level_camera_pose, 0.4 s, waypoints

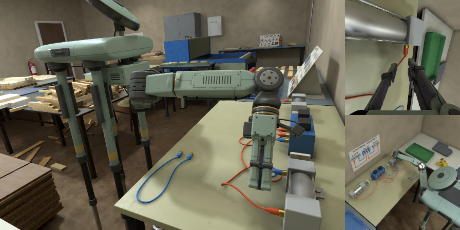R 171 326 423, -26 77 -58, -31 -64 -71, 27. Base. Camera 1255, -3 33 94, 100 9 0
R543581356474577442469436429027 B500500500

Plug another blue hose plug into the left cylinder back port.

R530579375481588457504457410027
